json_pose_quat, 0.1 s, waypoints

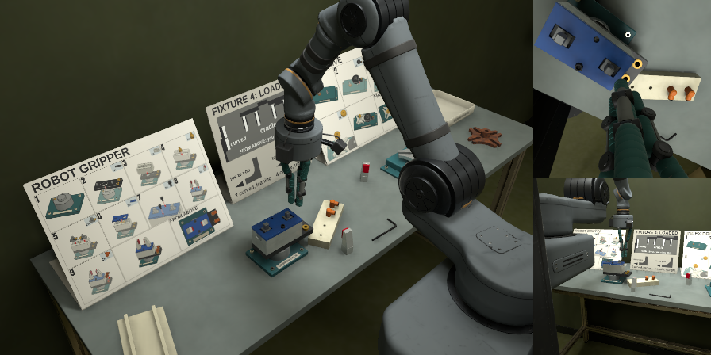R 550 -44 156, 0 -1 -100, 98 -22 0, 8. Base. Camera -95 592 884, 61 -52 -59, -65 -76 -1
{"arm": {"position": [0.550, -0.044, 0.156], "rotation": [0.004, 0.780, 0.626, -0.001], "gripper": 0.008}, "base": [0.000, 0.000, 0.000]}

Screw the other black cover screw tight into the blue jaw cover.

{"arm": {"position": [0.562, -0.015, 0.156], "rotation": [0.004, 0.633, 0.774, 0.000], "gripper": 0.000}, "base": [-0.001, 0.000, 0.000]}
